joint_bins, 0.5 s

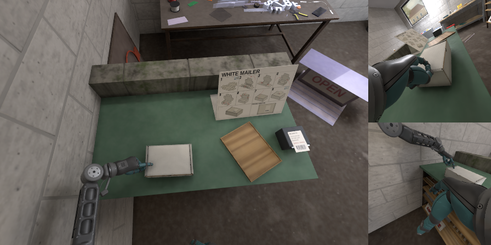R joints -43 56 -59 126 -50 -16 77, -27 -53 969, -25 41 -88, 77 64 7, 96, tips 15 -12 123, 24 104 125, 7 106 125, -10 40 66. L joints -18 12 7 99 66 -74 -80, 346 207 926, 2 -26 -97, -41 88 -24, 0, tips 33 -78 95, 29 -110 121, 5 -40 64, -10 -38 59. Torso joints 601. Base. Head -5 66. Camera 219 -5 1742, 41 -4 -91, -9 -100 0

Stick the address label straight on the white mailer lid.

127 160 156 107 214 240 70 255 128 128 128 128 128 128 128 128 128 128 128 128 128 128 128 127 128 128 127 0 128 128 128 128 128 128 128 128 128 128 128 128 129 128 128 128 128 128
